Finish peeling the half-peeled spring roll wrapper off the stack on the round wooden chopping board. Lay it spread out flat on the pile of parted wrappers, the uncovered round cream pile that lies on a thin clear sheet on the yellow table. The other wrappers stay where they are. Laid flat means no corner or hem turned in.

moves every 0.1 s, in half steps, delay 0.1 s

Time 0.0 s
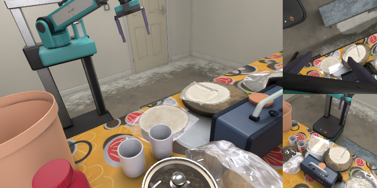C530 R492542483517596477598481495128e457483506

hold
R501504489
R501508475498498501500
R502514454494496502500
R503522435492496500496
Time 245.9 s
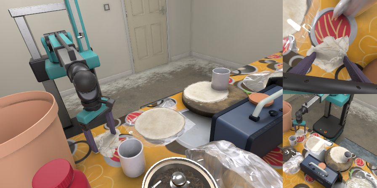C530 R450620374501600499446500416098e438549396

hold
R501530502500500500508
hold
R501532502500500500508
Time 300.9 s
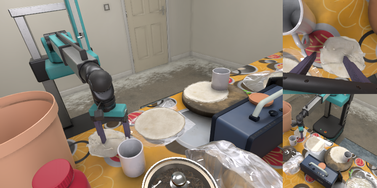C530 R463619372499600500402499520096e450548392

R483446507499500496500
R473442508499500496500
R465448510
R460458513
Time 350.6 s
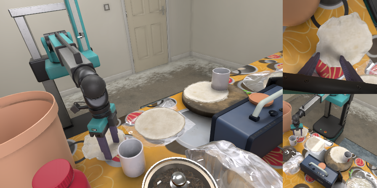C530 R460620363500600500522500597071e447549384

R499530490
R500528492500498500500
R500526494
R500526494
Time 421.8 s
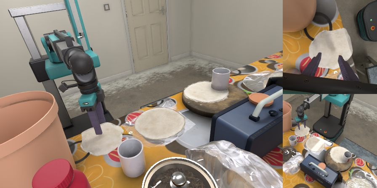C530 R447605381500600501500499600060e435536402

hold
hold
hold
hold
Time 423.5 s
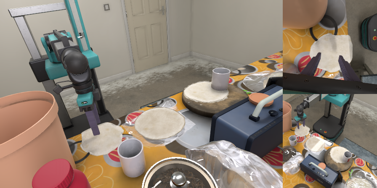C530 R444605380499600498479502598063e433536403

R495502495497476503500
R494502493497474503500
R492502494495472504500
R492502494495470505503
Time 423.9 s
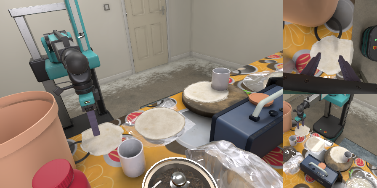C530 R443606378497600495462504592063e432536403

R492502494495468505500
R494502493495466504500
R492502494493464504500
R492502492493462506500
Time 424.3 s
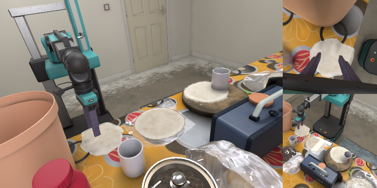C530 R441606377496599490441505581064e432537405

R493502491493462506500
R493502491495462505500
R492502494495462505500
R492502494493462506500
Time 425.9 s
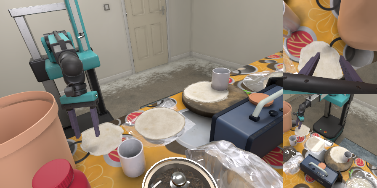C530 R436608372500597474400501501069e424540412

R497502497498488501500
R497502497498490501500
R497502497498494501500
R497502497
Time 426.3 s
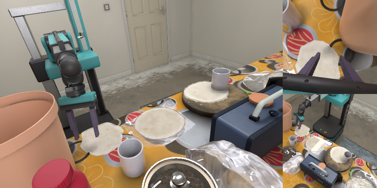C530 R435609372502596473400500493069e422541413

R498504499500498500500
R498504499
R500512500
R500522500500500500504
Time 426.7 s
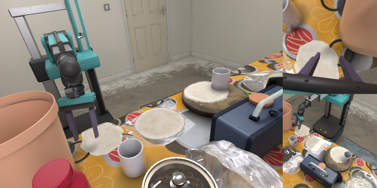C530 R435610371502596473400500492069e422542413

R500530500
R500530500500500500506
R500528500
R500520500
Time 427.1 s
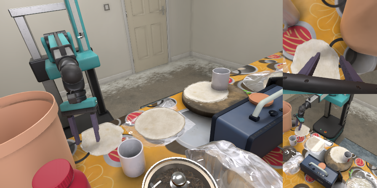C530 R435616371502596473400500492075e422546413

R500512500
hold
hold
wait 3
R500504500
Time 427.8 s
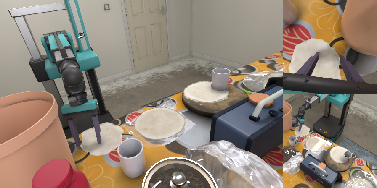C530 R435618371502596473400500492075e422549413

R500508500
R500512500
R500514500
R500518500
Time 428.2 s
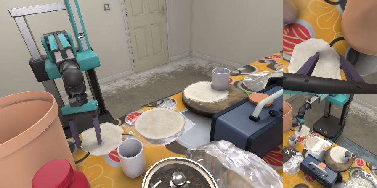C530 R435619371502596472400500492075e422550413

R500522500
R500524500
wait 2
R500526500
R500528500
R499530498502500501505
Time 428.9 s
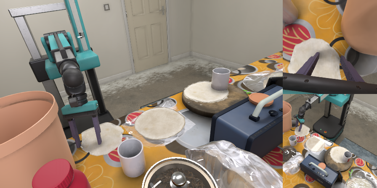C530 R435619371503596472400501492075e421550413

R496530499
R494530500502502501510
R491530498
R489532499503502503515
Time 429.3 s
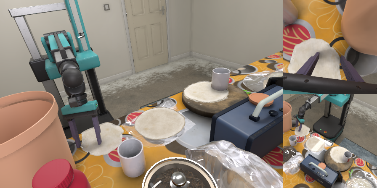C530 R435619371503596472400501492076e421550413

R491532498
R491530498502502501505
R489532499
R489532499501502502506
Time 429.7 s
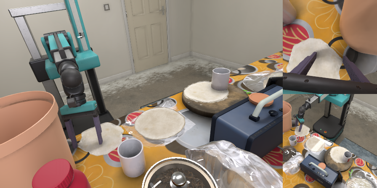C530 R433619371503596472400501493093e420550413

R487532497
R489532499502500501506
R487532497
R489532497503502503506
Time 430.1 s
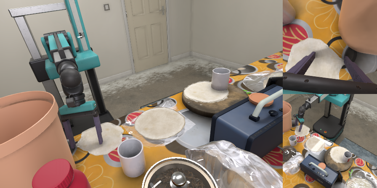C530 R432619371503596471400501493103e419550413

R487532497
R487530497502502501507
R485532498
R489532497
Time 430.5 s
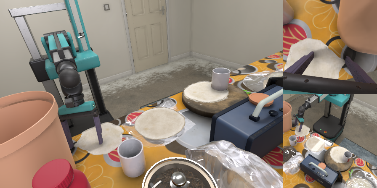C530 R431619371503596472400501494111e419550413

hold
hold
hold
R498506499
hold
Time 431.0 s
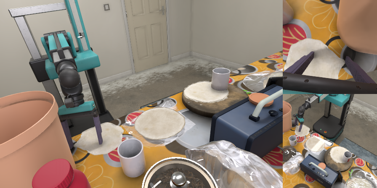C530 R431619371502596472400501494112e418550413

R507494502
R515478510
R526466511501500502500
R529464513504500501500
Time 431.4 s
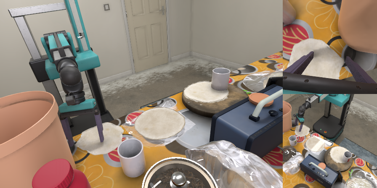C530 R433616372502596473400500494114e420548414

R532466516515500502500
R531468520523500502500
R531470522530500502500
R531470522532500502500
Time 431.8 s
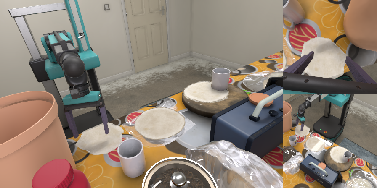C530 R439609376501599484400500494114e426541410

R528474519526500503500
R523480514517500501500
R513490511510500499500
hold
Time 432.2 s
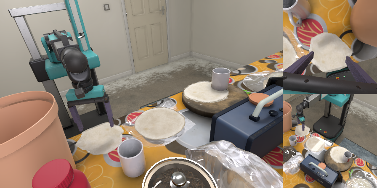C530 R444604379499600499400499494114e433535402

hold
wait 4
R500502500
hold
hold
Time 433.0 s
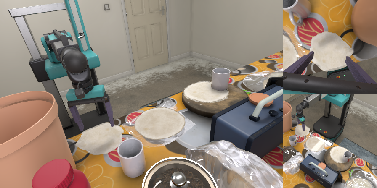C530 R445604380500600501400500494114e433535401

hold
R505512496498504501492
R510524493498506501487
R512532490498508501500
R508532492500508500500
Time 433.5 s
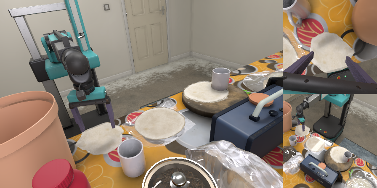C530 R446606379499600500400499496114e434537401

R505530495
R501530498500502500504
R500528500
R501528502500500500506
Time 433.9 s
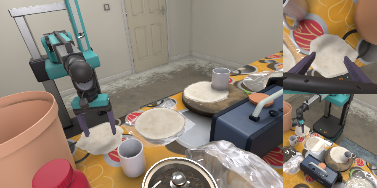C530 R447613378499600500400499500101e435543400

R500526500
R500520500
R500510500
R500504500
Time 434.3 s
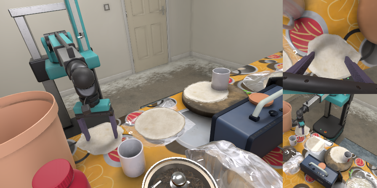C530 R447618378499600500400499500107e435547400

hold
hold
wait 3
R500498500
hold
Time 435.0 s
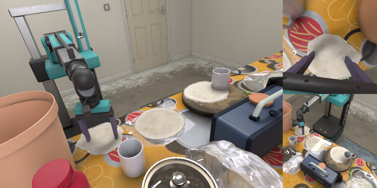C530 R447619378499600500400499500107e435547400

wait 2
R500502500
R500508500
R500512500
R500514500
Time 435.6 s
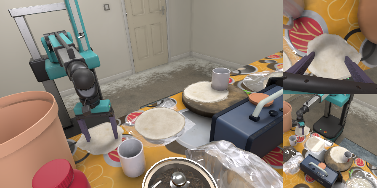C530 R447619378499600500400499500107e435548400

R500516500
R500520500
hold
hold
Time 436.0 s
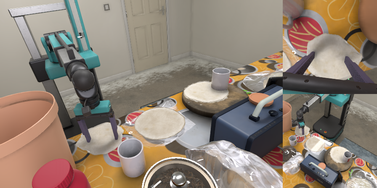C530 R447620378500600500400500500107e435549400

R500522500
R500522500501500502500
R498524501501500502495
R496524499
R494524500501500502490
R490524501
R490524501501500502494
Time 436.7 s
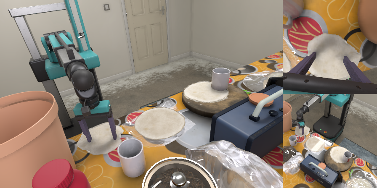C530 R447620378500600500400500500097e435549400

R490524501
R490524501501500502495
R487526499
R489526499501500502495
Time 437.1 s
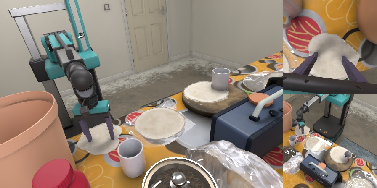C530 R445620378500600499400500500087e434549400

R489524499
R491526498
R491526498501500502497
hold
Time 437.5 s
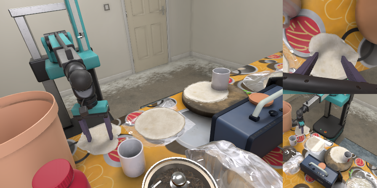C530 R445620378500600500400500500079e433549400

hold
R499502498
R499498498
R504484499
R511464501501500502515
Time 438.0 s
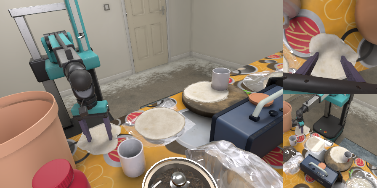C530 R445620378499600500400499500079e433548400

R516452498
R520454497500500500521
R518460499
R514468498
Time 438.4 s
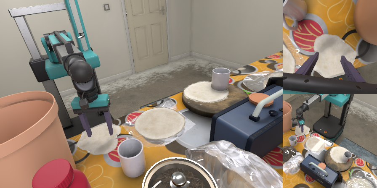C530 R447612378499600500400499500079e436541400

R508484498
hold
hold
hold
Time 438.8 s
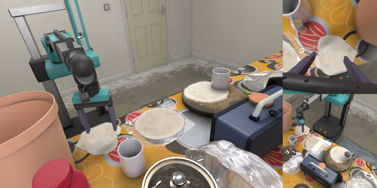C530 R449607378499600500400499500100e437537399

hold
R500500500
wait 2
R502500499500498500500
R502500501500496500500
R504500501500494500500
R504502501500492500497
R506502500500488500500
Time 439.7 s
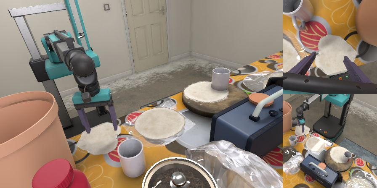C530 R450607378499600500400499497100e438537399

R506502500500488500500
R506500500500486500500
R508500500500484500493
R509502502500480500500
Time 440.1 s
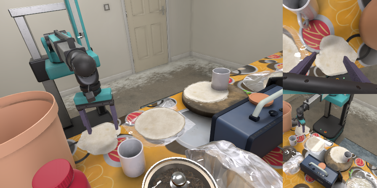C530 R451607378499600500401499487089e439538399

R509502502500478500494
R509502502500476500500
R508502500502474499492
R510502499502470499500
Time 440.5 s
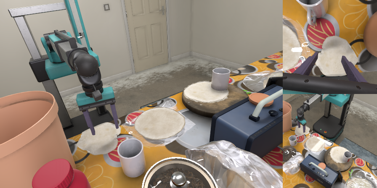C530 R453608378499600500404499471076e441538400

R511502501500468500491
R511502503500466500500
R511502501500464500490
R510502499500462500500
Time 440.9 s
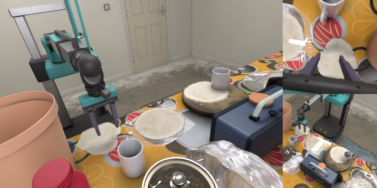C530 R455608378499600500414499449057e442538399

R511502501500460500491
R511502501500460500500
R513502501500462500492
R513502501500462500500
